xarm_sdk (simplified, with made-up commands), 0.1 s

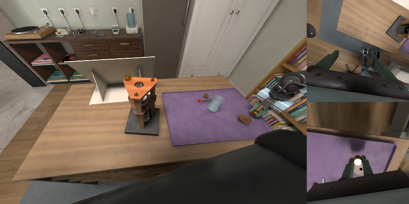R 357 -629 53, 0 0 -100, -98 -19 0, 24. L 329 299 383, 0 0 -100, 0 -100 0, 110. Base. Camera 197 -20 502, 63 -17 -76, -26 -97 0
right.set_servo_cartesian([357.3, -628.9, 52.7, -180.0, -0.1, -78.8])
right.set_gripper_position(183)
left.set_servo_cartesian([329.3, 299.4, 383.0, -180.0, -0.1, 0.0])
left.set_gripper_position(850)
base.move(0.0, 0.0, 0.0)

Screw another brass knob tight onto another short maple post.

right.set_servo_cartesian([369.7, -587.2, 78.0, -180.2, 0.0, -70.5])
right.set_gripper_position(1)
left.set_servo_cartesian([329.5, 299.7, 382.9, -180.0, -0.1, 0.0])
